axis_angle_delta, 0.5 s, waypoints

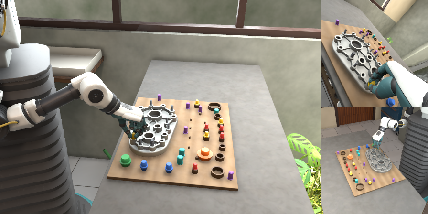R 383 -250 73, 6 0 -100, 100 4 6, 2, tips 16 38 124, 25 54 126, 6 56 125, -10 43 56, -22 42 51. Base. Camera 205 -1111 687, 26 82 -50, 95 -30 0

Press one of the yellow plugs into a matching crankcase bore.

position: -0.1 0.0 -1.6; gripper: 0.0; thumb: 0.2 1.8 -0.6; index: -0.3 -0.9 -0.4; middle: -0.1 -0.8 -0.4; ring: 0.0 -0.1 0.0; little: 0.0 0.0 0.0
base: 0.0 0.0 0.0
